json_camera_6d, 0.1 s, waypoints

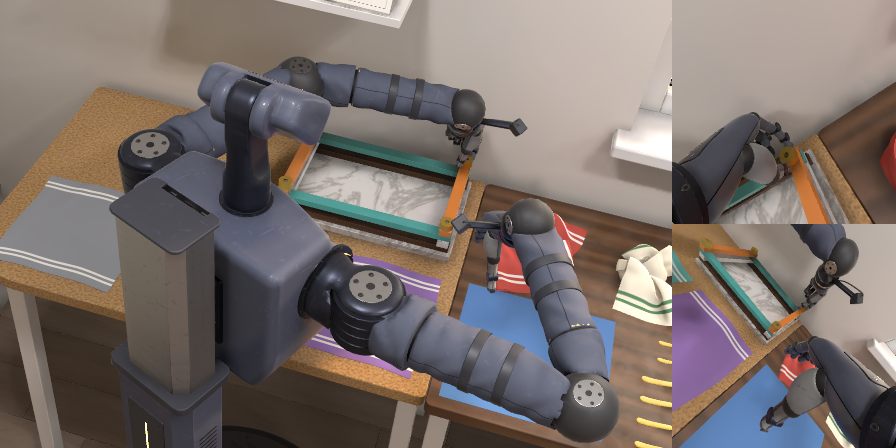R 262 65 1727, -8 72 69, -4 -69 72, 96, tips 15 -12 123, 21 106 124, 4 106 125, -13 107 122, -28 104 102. L 266 -134 2023, -8 72 69, -28 65 -71, 6, tips 5 -32 124, 25 -62 125, 7 -45 70, -10 -41 62, -22 -41 56. Base. Camera 2144, 8 -72 -69
{"right": {"position": [0.262, 0.065, 1.727], "rotation": [-0.996, -0.028, -0.087, -0.043, -0.691, 0.721], "gripper": 0.096, "thumb": [0.015, -0.012, 0.123], "index": [0.021, 0.106, 0.124], "middle": [0.004, 0.106, 0.125], "ring": [-0.013, 0.107, 0.122], "little": [-0.028, 0.104, 0.102]}, "left": {"position": [0.266, -0.134, 2.023], "rotation": [0.956, 0.250, -0.152, -0.282, 0.646, -0.710], "gripper": 0.006, "thumb": [0.005, -0.032, 0.124], "index": [0.025, -0.062, 0.125], "middle": [0.007, -0.045, 0.070], "ring": [-0.010, -0.041, 0.062], "little": [-0.022, -0.041, 0.056]}, "base": [0.000, 0.000, 0.000]}

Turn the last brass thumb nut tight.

{"right": {"position": [0.262, 0.065, 1.726], "rotation": [-0.997, -0.037, -0.073, -0.027, -0.689, 0.724], "gripper": 0.096, "thumb": [0.015, -0.012, 0.123], "index": [0.021, 0.106, 0.124], "middle": [0.004, 0.106, 0.125], "ring": [-0.013, 0.107, 0.122], "little": [-0.028, 0.104, 0.102]}, "left": {"position": [0.266, -0.134, 2.023], "rotation": [0.956, 0.251, -0.152, -0.282, 0.645, -0.710], "gripper": 0.000, "thumb": [0.001, -0.035, 0.124], "index": [0.029, -0.057, 0.125], "middle": [0.007, -0.045, 0.069], "ring": [-0.010, -0.041, 0.061], "little": [-0.022, -0.041, 0.056]}, "base": [0.001, 0.000, 0.001]}
